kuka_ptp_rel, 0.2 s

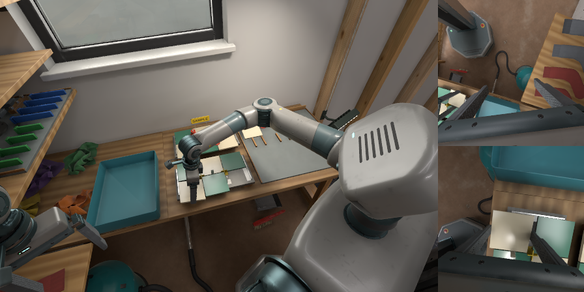R joints 85 10 -90 96 -99 82 24, 574 89 57, 7 13 -99, 88 -47 0, 107. L joints -5 119 16 113 121 -87 28, 435 479 315, 0 0 -100, 0 100 0, 128. Torso joints 615. Base. Camera 88 289 817, 56 -43 -70, -65 -75 -6

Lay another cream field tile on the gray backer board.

R: PTP_REL {A1 0.49, A2 -2.71, A3 -1.07, A4 -4.00, A5 2.05, A6 2.88, A7 -1.45}
R: GRIP(97.3)
